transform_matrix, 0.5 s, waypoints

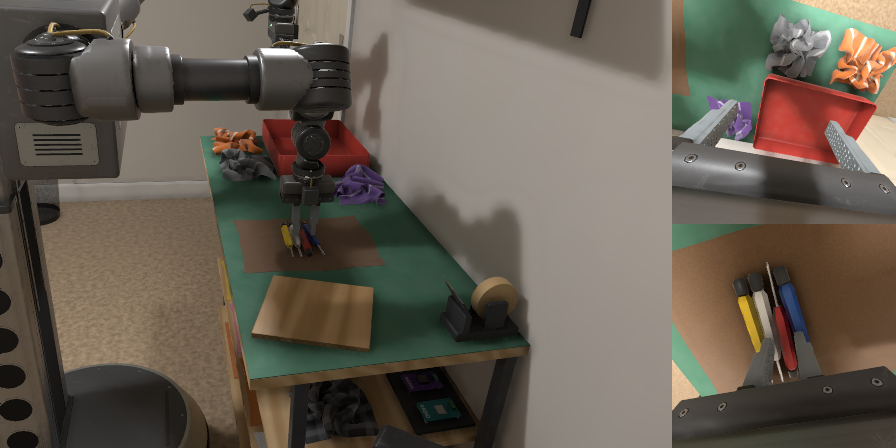R 495 -40 34, 0 0 -100, 100 -2 0, 26. L 506 381 297, 0 0 -100, 0 100 0, 110. Base. Camera 212 -1134 608, 28 85 -44, 96 -27 8
right matrix: 0.021 1.000 -0.003 0.495 1.000 -0.021 0.002 -0.040 0.002 -0.003 -1.000 0.034; gripper: 0.026
left matrix: -1.000 0.000 0.000 0.506 0.000 1.000 0.000 0.381 0.000 0.000 -1.000 0.297; gripper: 0.110
base: 0.000 0.000 0.000

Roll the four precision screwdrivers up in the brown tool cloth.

right matrix: 0.022 1.000 -0.003 0.486 1.000 -0.022 0.002 -0.037 0.002 -0.003 -1.000 0.076; gripper: 0.050
